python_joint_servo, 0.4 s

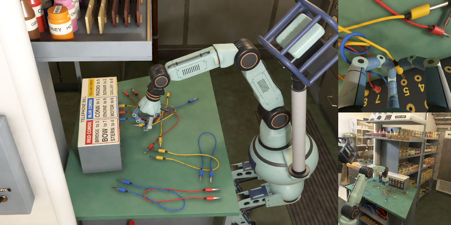R joints -11 11 81 -1 59 -34, 573 111 35, 26 8 -96, 67 71 24, 6, tips 0 -9 130, 11 10 133, -10 -1 130. Torso joints 47. Base. Camera 521 1277 1112, -4 -76 -65, -100 3 2
arm.servo_j([-0.200, 0.192, 1.409, -0.019, 1.025, -0.602])
arm.gripper.move(0.006)
arm.move_thumb(0.000, -0.009, 0.130)
arm.move_index(0.011, 0.010, 0.133)
arm.move_middle(-0.010, -0.001, 0.130)
torso.move(0.047)
base.move(0.000, 0.000, 0.000)

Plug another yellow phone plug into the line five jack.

arm.servo_j([-0.196, 0.279, 1.307, -0.057, 1.029, -0.479])
arm.gripper.move(0.000)
arm.move_thumb(0.000, -0.003, 0.126)
arm.move_index(-0.002, -0.002, 0.123)
arm.move_middle(0.002, -0.001, 0.123)
